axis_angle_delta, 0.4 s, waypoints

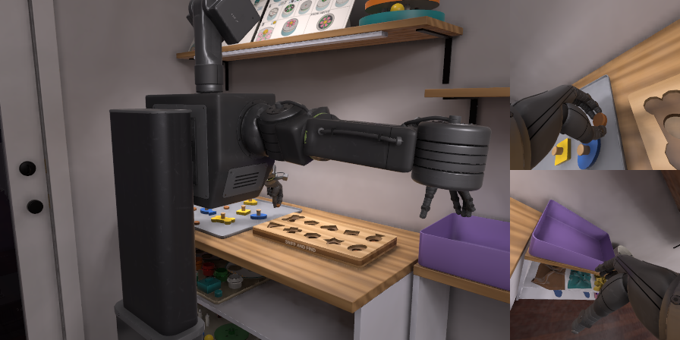R 402 -399 218, 0 1 -100, 85 -52 0, 81, tips 13 -10 103, 18 89 104, 3 90 105, -11 90 102, -24 88 86. L 618 301 69, 0 0 -100, -92 -39 0, 19, tips 12 -24 104, 20 -56 105, 5 -55 105, -8 -35 48, -18 -35 43. Base. Camera -526 -718 480, 70 69 -18, 70 -71 -1

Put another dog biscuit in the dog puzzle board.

right position: 0.0 0.0 0.0
left position: -1.9 -9.9 -0.6; rotation: -0.02 -0.03 -1.00 3.8; gripper: 0.4; thumb: 0.0 -0.7 -0.2; index: 0.0 0.3 -0.1; middle: 0.1 0.4 -0.2; ring: 0.0 -0.1 0.0; little: 0.0 0.0 0.0
base: 0.0 0.0 0.0
